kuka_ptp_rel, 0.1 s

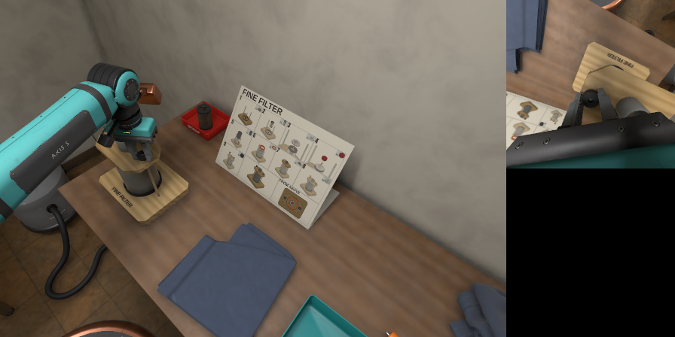R joints -11 -4 95 0 90 -15, 598 108 1053, 0 0 -100, -44 90 0, 27. Base. Camera 281 -432 1654, 56 33 -76, 52 -85 1

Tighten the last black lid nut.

GRIP(0.0)
